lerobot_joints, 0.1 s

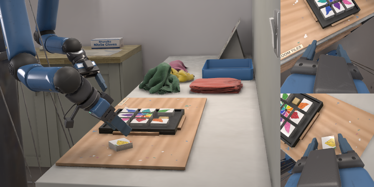R joints 43 8 88 42 -91 -82, 494 -395 75, 51 45 -74, 66 -75 0, 70. L joints -46 -39 130 -7 -48 10, 284 34 99, 54 -43 -72, -62 -78 0, 70. Torso joints 751. Base. Camera 842 -1639 459, -21 95 -22, 98 21 -5
{"right_j1.pos": 42.9, "right_j2.pos": 8.4, "right_j3.pos": 87.8, "right_j4.pos": 42.4, "right_j5.pos": -90.7, "right_j6.pos": -81.6, "right_grip.pos": 74, "left_j1.pos": -46.0, "left_j2.pos": -39.1, "left_j3.pos": 130.3, "left_j4.pos": -7.1, "left_j5.pos": -47.7, "left_j6.pos": 10.1, "left_grip.pos": 74, "t1.pos": 750.5, "forward.pos": 0.0, "left.pos": 0.0, "turn_left.pos": 0.0}

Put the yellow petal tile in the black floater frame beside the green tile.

{"right_j1.pos": 42.8, "right_j2.pos": 8.4, "right_j3.pos": 87.4, "right_j4.pos": 42.3, "right_j5.pos": -90.2, "right_j6.pos": -81.9, "right_grip.pos": 74, "left_j1.pos": -46.0, "left_j2.pos": -39.1, "left_j3.pos": 130.3, "left_j4.pos": -7.0, "left_j5.pos": -47.7, "left_j6.pos": 10.0, "left_grip.pos": 74, "t1.pos": 750.5, "forward.pos": 0.0, "left.pos": 0.0, "turn_left.pos": 0.0}
